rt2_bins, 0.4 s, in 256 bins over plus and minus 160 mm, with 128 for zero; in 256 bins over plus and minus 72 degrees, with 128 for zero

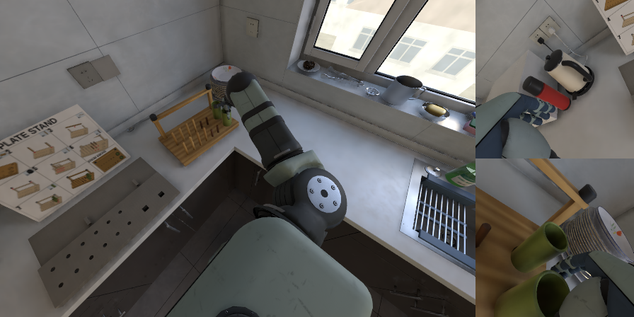R 612 -528 910, 0 3 -100, 86 -51 -1, 70, tips 12 -2 104, 20 81 106, 6 81 105, -8 34 55. L 411 455 1155, 1 0 -100, -82 -58 -1, 81, tips 13 10 103, 18 -89 104, 3 -89 105, -11 -90 102. Base. Head -48 56. Camera 102 -53 1501, 37 -41 -83, -74 -67 0

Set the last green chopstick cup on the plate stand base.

0 127 128 160 128 128 128 33 128 128 128 128 128 128 128 128 128 128 128 128 128 128 128 128 128 128 0 128 128 128 128 128 128 128 128 128 128 128 128 128 128 128 128 128
